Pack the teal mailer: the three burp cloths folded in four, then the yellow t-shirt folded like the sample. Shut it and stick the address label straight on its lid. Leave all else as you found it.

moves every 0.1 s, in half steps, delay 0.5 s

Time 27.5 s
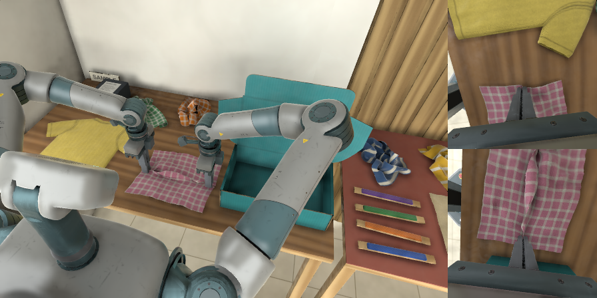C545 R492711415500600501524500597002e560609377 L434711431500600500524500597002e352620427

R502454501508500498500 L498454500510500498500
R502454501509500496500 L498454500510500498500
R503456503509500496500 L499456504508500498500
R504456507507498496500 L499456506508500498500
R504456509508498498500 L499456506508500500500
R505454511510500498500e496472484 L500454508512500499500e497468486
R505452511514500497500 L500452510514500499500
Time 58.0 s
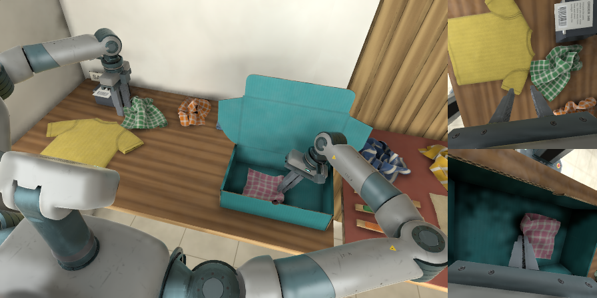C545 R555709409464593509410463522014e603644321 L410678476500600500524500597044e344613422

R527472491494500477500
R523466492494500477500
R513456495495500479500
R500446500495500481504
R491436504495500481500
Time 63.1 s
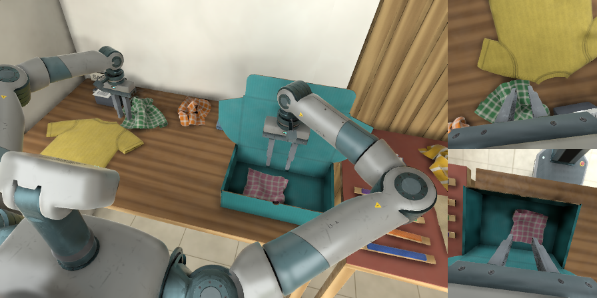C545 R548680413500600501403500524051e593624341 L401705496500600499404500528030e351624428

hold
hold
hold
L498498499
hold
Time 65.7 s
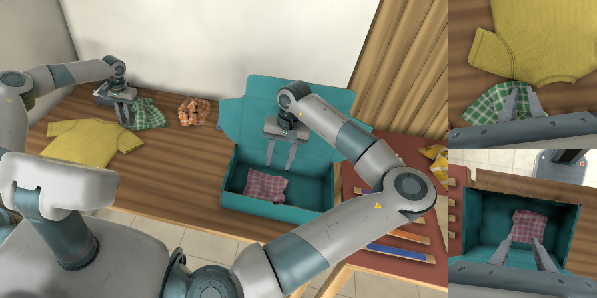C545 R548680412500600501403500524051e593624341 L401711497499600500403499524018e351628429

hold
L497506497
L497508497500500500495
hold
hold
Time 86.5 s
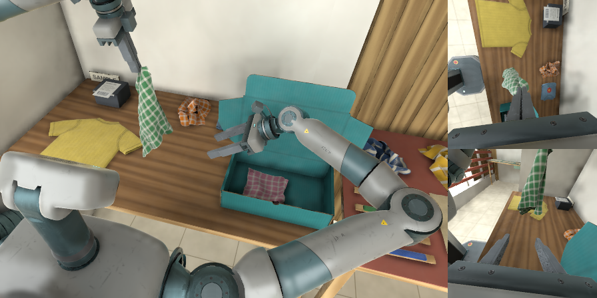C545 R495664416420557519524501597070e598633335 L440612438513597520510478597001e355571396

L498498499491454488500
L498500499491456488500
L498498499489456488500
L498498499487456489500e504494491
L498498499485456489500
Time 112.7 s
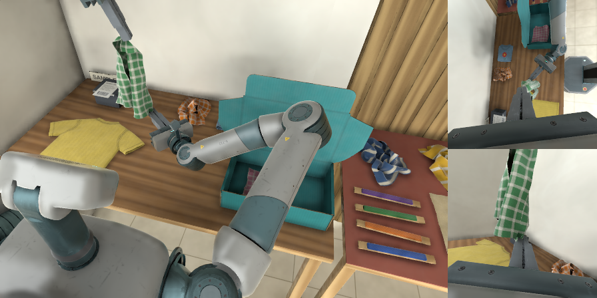C545 R440660455441500581581500559002e552617386 L435594450527595516496517402001e357566390

R522502464490486486500 L491508473495504495500e473516509
R522502464490486486500 L491510473495504495500e470520513
R522502464490486486500 L491510473495504495500e471524517
R522502464488486486500 L490512476495504495500
R522502462488486486500 L489512474
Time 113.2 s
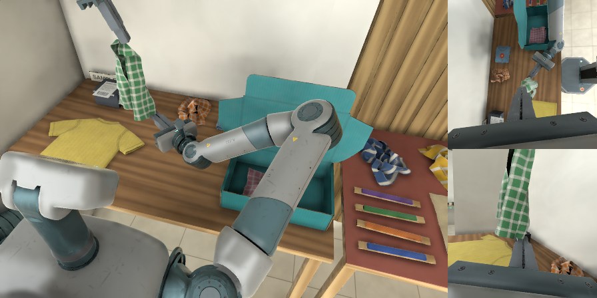C545 R443660450436508576576497564002e558610379 L434595446529595512494515401001e353567389

R522504462488486486500 L489514474495504495500
R522504464490486486500 L491516471
R522506464490486486500 L489518474495504495500
R522506466490486486500 L489518474495504495500
R522506464490486486500 L489520474495504495500
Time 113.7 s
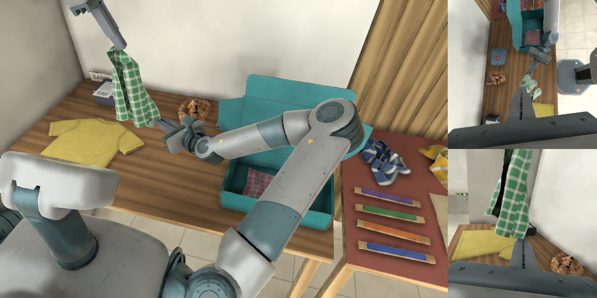C545 R448661442430520569569495572002e564603370 L432598441533594508492512401001e346570391

R522506464488486486500 L489520474495504495500
R522506464488486486500 L490522476495504495500
R522508464488486486500 L490524476
R522510464490486486500 L490528476495504497500
R522510464490486486500 L491530473495504497500
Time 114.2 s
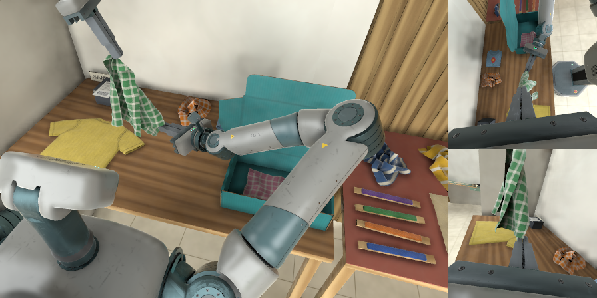C545 R453662435426532559561494579002e569598361 L430602436536593504489509401001e339574391

R522512462490486486500 L491530473495504495500
R522514464490486486500 L491532473495504495500
R522514464490486486500 L492532475495504495500e473520498
R522514464488488486500 L492534475495504495500
R522514464488488486500 L493534473
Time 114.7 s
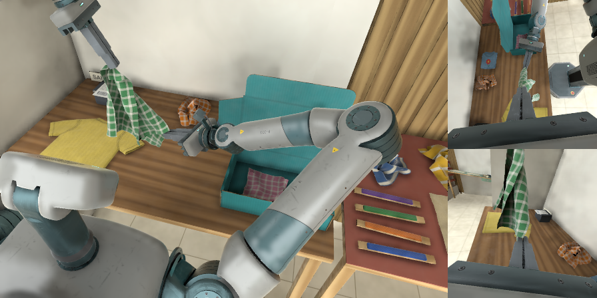C545 R458665427424545548551495586002e571593354 L427608431539592500487506401001e333577391

R522516462488486486500 L493536473497504495500
R522516464490486486500 L493538473495504495500
R522520464490486486500 L494540475495504495500
R522520464490486486500 L496540474495504497500
R522520464490486486500 L495542472495504497500
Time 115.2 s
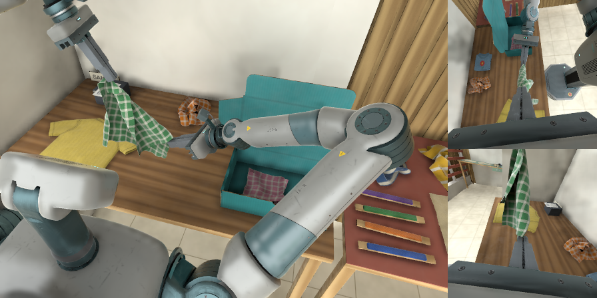C545 R462667420425554538543497590002e572590348 L426615427542591496484503401001e327582390

R522520464488486486500 L495542472495504497500
R522520464489486488500 L495544472495504495500
R522522464491490490500 L498544474495504495500e478524501
R522522464494492493500 L498544474495504495500
R523522461496494493500 L499544471495504495500
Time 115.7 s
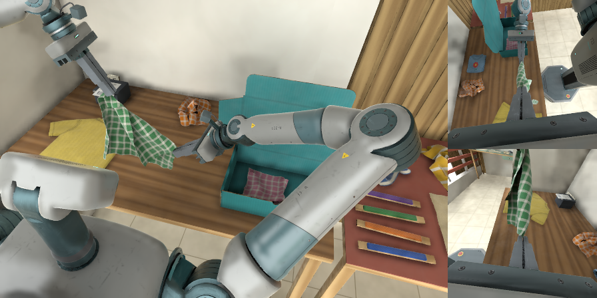C545 R467672412428565525533500594002e572589346 L425624421545589492481500402001e321587391

R524520463497494495500e519514487 L499544471
R522522464497494495500e524522490 L501548471497504497500
R522524464497496495500e529530491 L502548473497504495500
R522524464497496495500e530532488 L504548472495504495500
R522524464497496495500e528532489 L504546472495504495500
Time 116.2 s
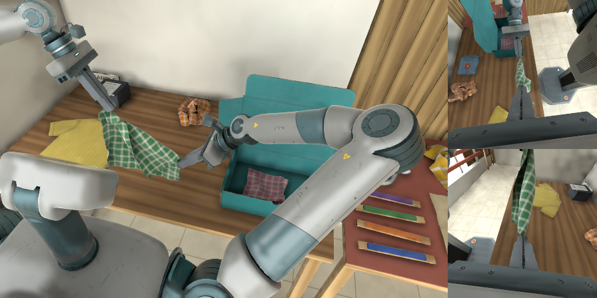C545 R471676406431571516526503596002e574588344 L424633416547587488479498402001e316593391

R514516474497496497500e519524493 L503532479
L501516487
hold
hold
hold
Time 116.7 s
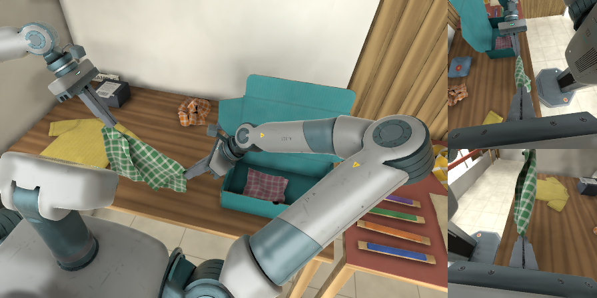C545 R476681399433574512523505597002e579593340 L424643411550585484476496403001e312598392

hold
hold
hold
hold
hold
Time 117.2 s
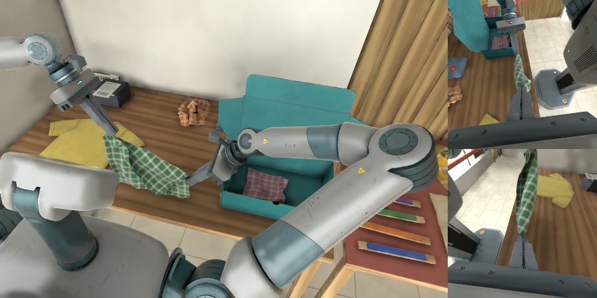C545 R478683396434574511522506597002e580595340 L425646409550585483475495403001e311599392

hold
hold
hold
hold
hold
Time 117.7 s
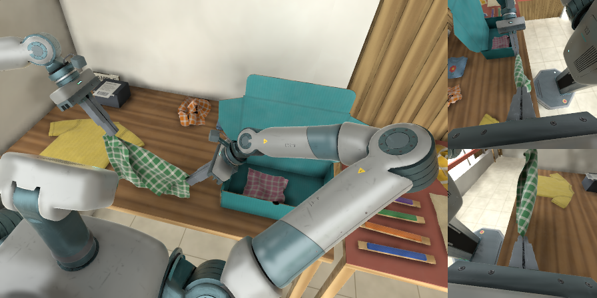C545 R478683396434574511522506597002e580595340 L425646409550585483475495403001e312599392

hold
hold
hold
hold
hold
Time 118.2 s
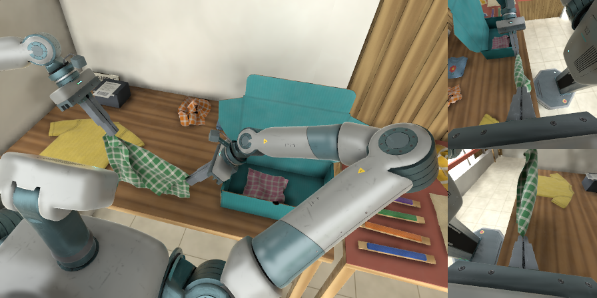C545 R478683396434574511522506597002e580595340 L425646409550585483475495403001e312599392

hold
R508512500498500492500e495498512 L504512501500500502500
R513526503497500486500e485494522 L508526506503500503500
R517536512497500480500e477490532 L512536516503502505500
R517536520496500476500e471492542 L514538523
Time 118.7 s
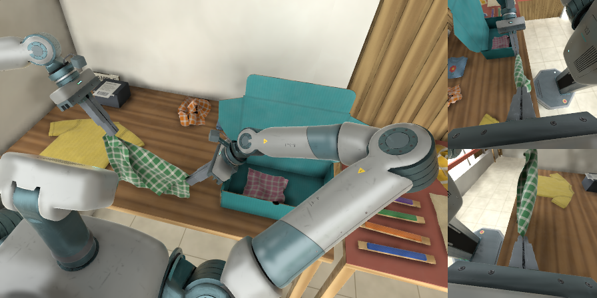C545 R478683396434574511522506597002e580595340 L425646409550585483475495403001e312599392

R516534531496500476500e468494547 L514534532501500504500
R515532535496500476500e467498551 L515532535
R513532538497500478500e474508552 L513530536501500504500
R512530534498500482500e481516548 L512528534
R512530532498500484500e486524545 L510530531503500503500
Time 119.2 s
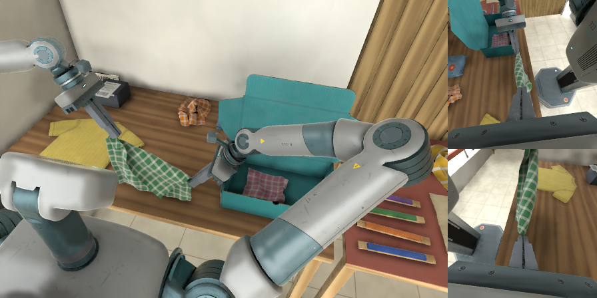C545 R480688398441580509522505597002e577593344 L426651411548586483474496403001e314599395

R512532530498500484500e488528544 L510530531
R510532531498500484500e488530544 L509530529
R510530531501502485500e490532542 L509530529501498504500
R509528529499502486500e489532540 L509530529
R511526528499500486500e491532537 L510530531
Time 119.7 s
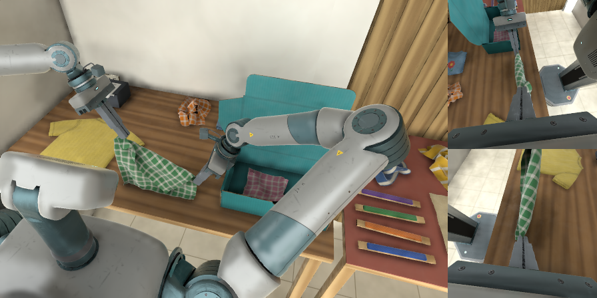C545 R483695406454588507523505597002e572595354 L429658419546587484474495403001e319600400

R511524528499500488500e486528536 L510532531502500501500
R509524529500500490500 L510534531503500503500
R509522527500500492500 L510534533
R509522529500500492500 L510534533501500504500
R511520526500500492500 L510534533
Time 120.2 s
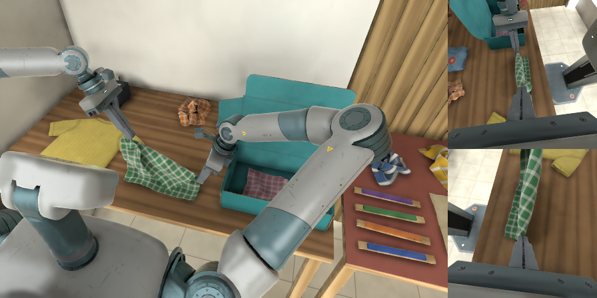C545 R485701412464593505524504597002e570601362 L431665426544588485475496403001e322601404

R508518525500500492500e488520526 L510536533501500504500
R506512517500500492500e493524522 L511536534
R505508513e496524517 L511536534
R504504507499500496500e497516513 L511536534502500501500
R503502503 L511538536
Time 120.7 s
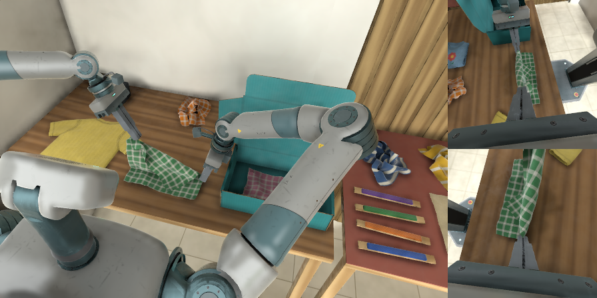C545 R487707419470595505524503597002e566604368 L433673433543589485475496403001e327604408

L511540536503500503500
L511542538
R500498500 L511540538
L510540539500500502500
L510540539e533520525
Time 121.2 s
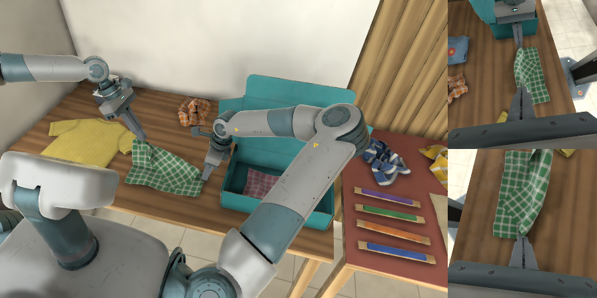C545 R488709422474597504524503597002e566607371 L435681441541590486475496403001e332607413

L510540539501500504500
L511538538
L511538536
R500498500 L509536537502498501500
L509536537
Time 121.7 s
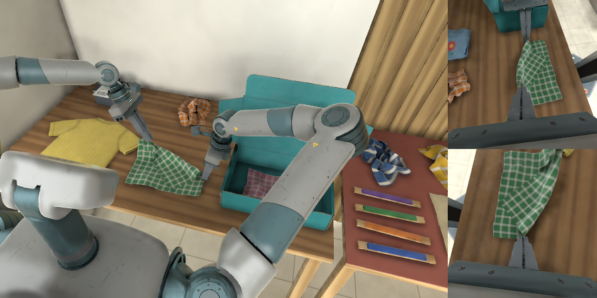C545 R488709422474597504524502597002e566607371 L437690449539591486475496403001e337611419

L511534536503500503500
L511534534
L511532534503500503500
L511530534
L509528535503500503500
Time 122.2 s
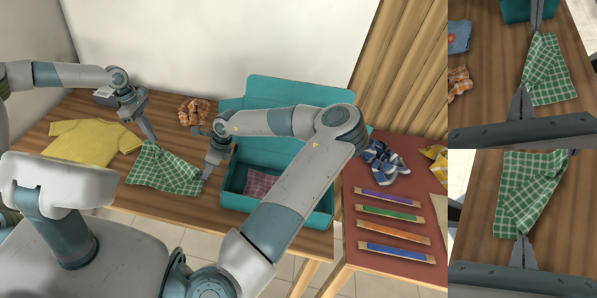C545 R488709423474597504524502597002e565607371 L439698458538592487475496403001e343616423

L508526533
L508520523
hold
hold
hold
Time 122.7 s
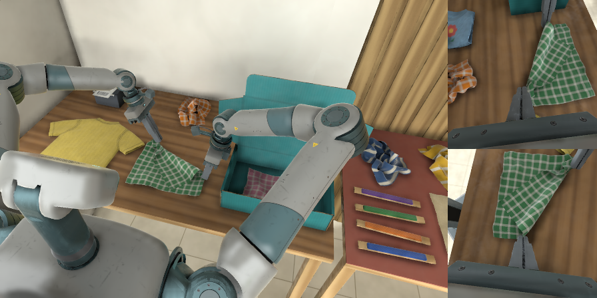C545 R488709423474597504524502597002e565607371 L442705466536592488475497403001e349620427

hold
hold
hold
R500498500500500500513 L500496500498500500513
R500496502500500500528 L498496500498500500528
R502494501 L500494500
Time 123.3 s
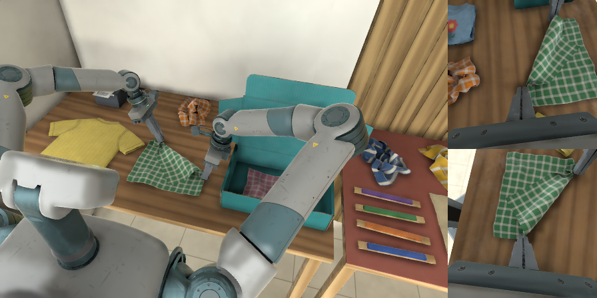C545 R488709423474597504524502597002e565607371 L443708469535593488475497403001e352622428

R502492501 L498492499500500502500
R501480498501500496500 L495478497503500503500e510480498
R501466498501500494500 L492464494504500507500
R501456494500500492500 L489452490504500509500
R502458493500500492500 L484452485503498512500
R502470491498500490500 L483466480503498512500
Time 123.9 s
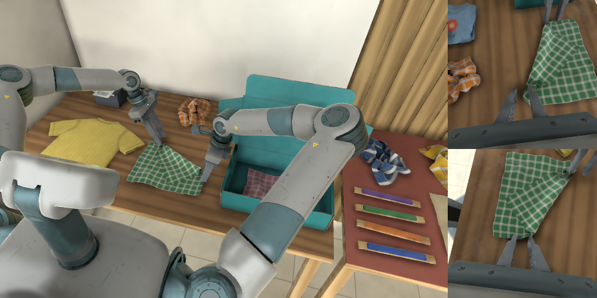C545 R488708423474597504524503597030e566607371 L442707469535593487475496403029e352622428

R498484490498500490500 L478482470503500514500
R494494485498500490500 L475494457505500513500
R491498482500500490500 L472498443506500515500
R490498476500500490500 L470496429506500515500e488458478
R487500472500500490500 L468496419504500516500e488456474
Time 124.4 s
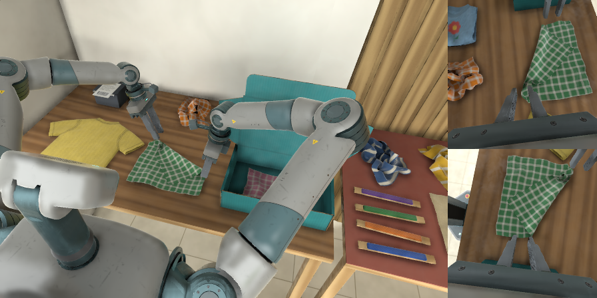C545 R489701422479598504524501597030e563602370 L440700467529595490476497403029e353614426

R487500470498500490500 L466498414503500514500e485456473
R485500471498498490500 L465498410503500514500
R485500473500500490500 L465498410503500514500
R487502472500500490500 L468498411504500516500
R487502472500500490500e464478511 L471498416506500515500
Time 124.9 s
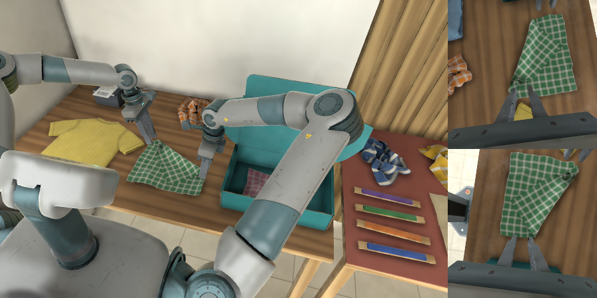C545 R487700419486599503524501597030e558597371 L434699456519598494476499403029e350606421

R488502476498500490500 L475500424506502515500
R488510478498500492500 L477510433503502514500
R491522482498500492500 L481524441500500510500
R492536483499500494500 L483544449500500510500e526496506
R493544487499500494500 L487556454500500508500e532502513
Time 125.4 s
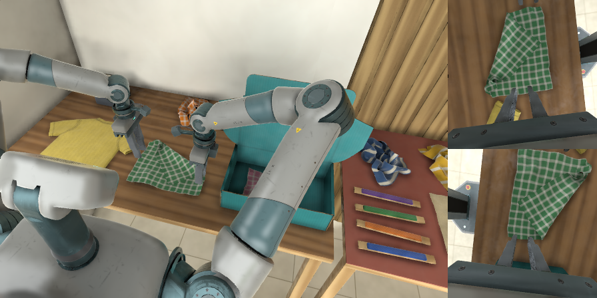C545 R484701413494600502524500597030e552593373 L427699437509600497477500403029e347597415

R495534489 L492544467501500506500e528504512
hold
hold
hold
hold
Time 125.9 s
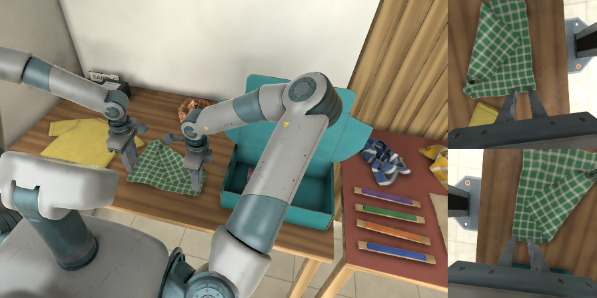C545 R482706410499600500524500597030e545592376 L423705425501600500476500403029e351593414

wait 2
R500500498 L500500498
R500510498 L500512498
R500522498 L500522498
R500524498 L500524498
R500518500 L500516498
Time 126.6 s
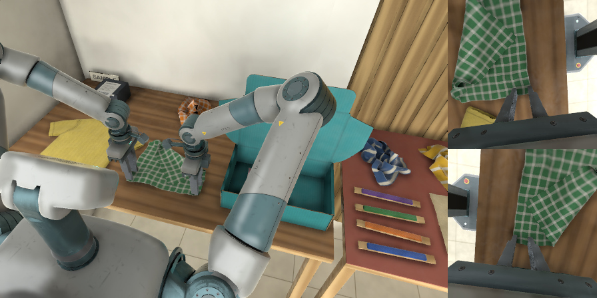C545 R482709409500600500524500597030e544593378 L423708423500600500476500403029e353593415

R500512498 L500510498
R500510498
R500508498 L500508498
R500506498 L500506498
hold
R500504498500500500494 L500506498500500500495
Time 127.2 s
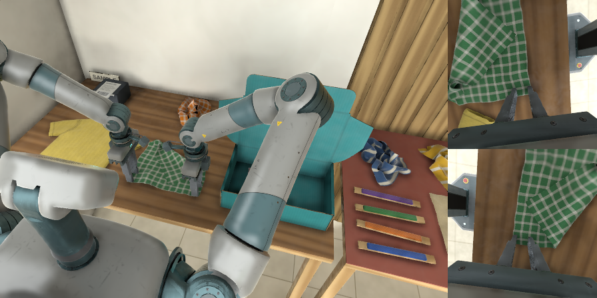C545 R482711409500600500524500597030e544594379 L423711423500600500476500403029e354595417

L500504498
hold
L500504498498500500497
hold
hold
R502504500500500500494 L500504498500500500496
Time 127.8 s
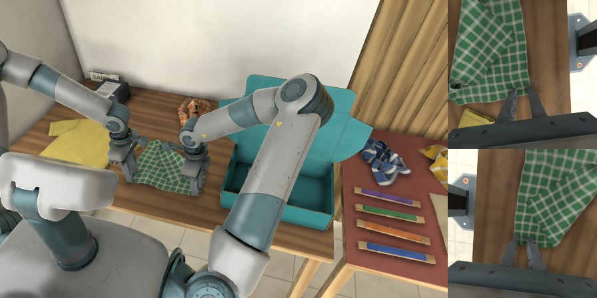C545 R481711409500600500524500597024e544595379 L423711423500600500476500403025e354595416

hold
hold
L500506498
R500506498500500500494 L500506498500500500494
hold
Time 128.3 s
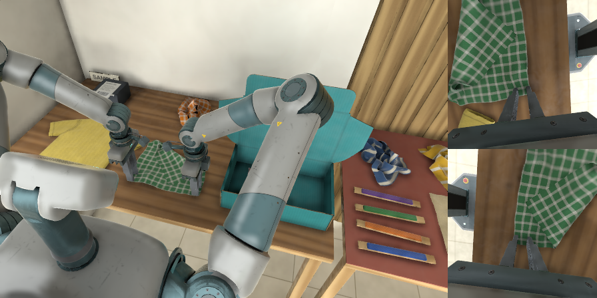C545 R481711409500600500524500597019e544594379 L423711423500600500476500403018e354595417

R500506498500500500497 L500504498
hold
R501504498500500500497 L500504498498500500495
hold
R501506498500500500495 L500506498500500500495
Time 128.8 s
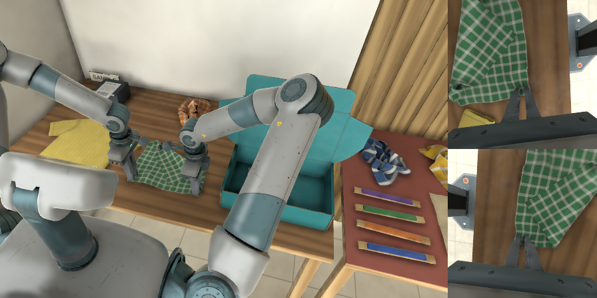C545 R481711409500600500524500597013e544595379 L423711423500600500476500403013e354595417

hold
hold
L500504498
hold
hold
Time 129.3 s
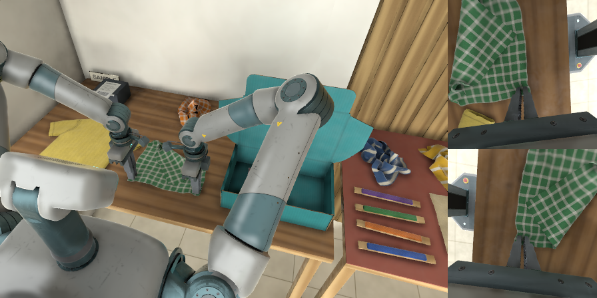C545 R481711409500600500524500597000e544595379 L423711423500600500476500403000e354596417

L499506496
hold
R502504500
L500504498
R500506498
hold
L499506496
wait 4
L500504498
R502504500
L500506498
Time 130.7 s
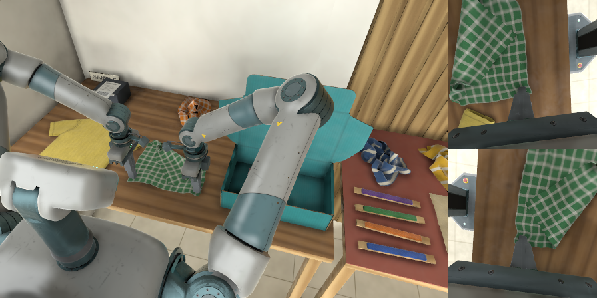C545 R481711409500600500524500597000e544595379 L423711423500600500476500403000e354595417

hold
R500506498
hold
L499504496
hold
L500506498
hold
hold
hold
hold
L499504496
hold
L500506498
hold
R501504498
hold
R502506500 L499504496
hold
hold
L500506498
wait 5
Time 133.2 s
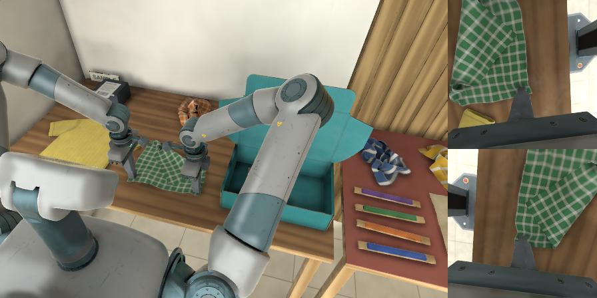C545 R481711409500600500524500597000e544595379 L423711423500600500476500403000e353595417

hold
hold
L500504498
hold
L500506498
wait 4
L500504498
hold
hold
R502490501500500500512 L500488500499504502512
R503480503500500500515 L500474502499510502515
R501476504 L501472504500524500500
R500482502502500500504 L500480500500536500504
L500490500500544500500
R500498500500500500503 L500498500500546500503e488526511
L502498501500548500500
R502500500500500500504 L502498500500548500504e481540517
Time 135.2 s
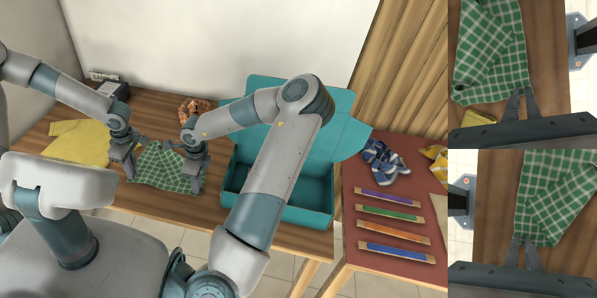C545 R482709410500600500524500597019e545594378 L423708424499600499469499405019e353595416

L500496500500548500500
R500498498500500500503 L500498498500546500503
L500498500500546500500
R500500500500500500504 L502498500500546500504
L502498500500548500500
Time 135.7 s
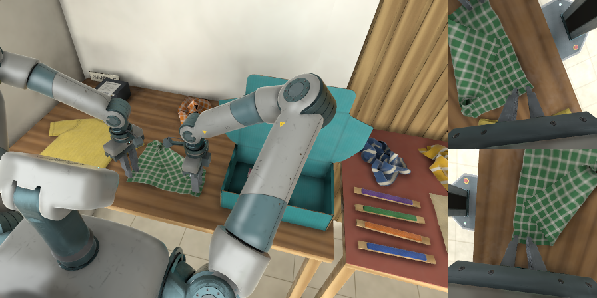C545 R482708410500600500524500597026e545594378 L423708424499600500441499419026e350599417

R500500500500500500503 L502498500500548500503
R500498500 L500498500500548500500e499510504
R500498500500500500504 L500498500500548500504
L500498500500548500500
R502498500500500500503 L502498500500546500503
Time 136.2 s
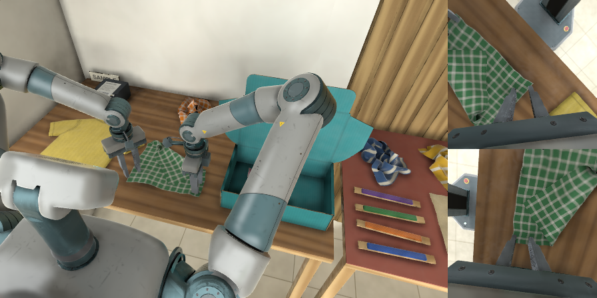C545 R482708410500600500524500597033e545594378 L423707425499600500417499444033e347603419

L502498500500546498500
R502500500500500500504 L500496500500546500504
R500500500 L500496500500548500500e495508503
R500498500502500500503 L500498498500548500503
R500498500 L501498498500548500500
